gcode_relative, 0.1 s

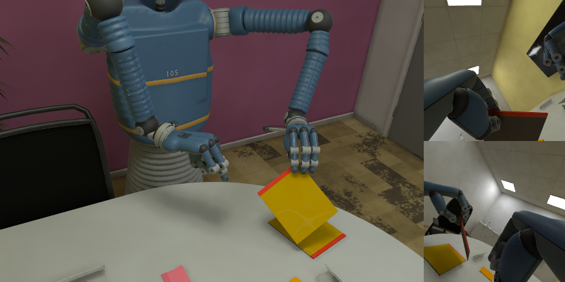R 728 -62 224, 54 35 -76, 64 41 64, 0, tips 37 69 129, 32 76 198, 11 70 120, -18 65 106. L 798 195 227, 74 -42 -53, -46 26 -85, 0, tips 27 -62 196, 37 -86 199, 7 -88 198, -22 -85 194. Camera 1677 -615 1051, -75 40 -53, 45 89 3

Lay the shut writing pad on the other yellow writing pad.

T2 G91 G1 X10.8 Y7.5 Z-6.0 A0.0 B0.0 C0.3 S0.0
